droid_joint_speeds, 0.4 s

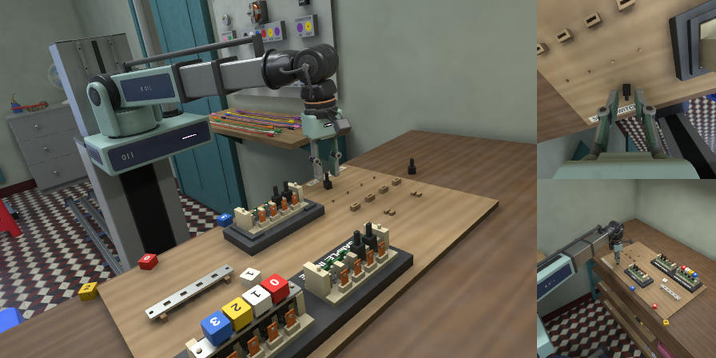R joints -17 92 104 104 0 -92 37, 688 196 54, 0 0 -100, -34 -94 0, 26. Torso joints 569. Base. Camera 1196 -319 352, -76 53 -38, 62 77 -15

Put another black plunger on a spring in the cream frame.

[0.00, 0.00, 0.000, 0.000, 0.00, 0.00, 0.00, 0.99, 0.000, 0.000, 0.000, 0.000]
